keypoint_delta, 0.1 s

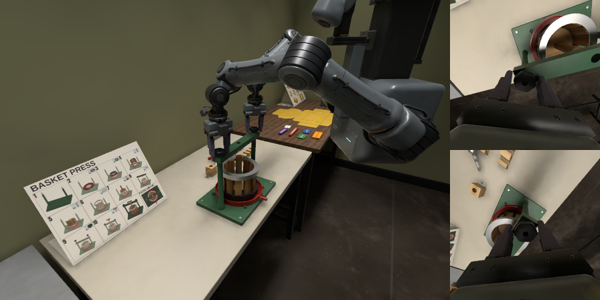R 128 374 992, 0 100 0, 99 0 15, 52. L -29 372 761, 0 100 -1, 88 0 47, 52. Base. Camera 664, -1 44 90, 100 2 0

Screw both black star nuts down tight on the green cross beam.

R500500500512500469488500531 L500501500478500525522500475 B500500500
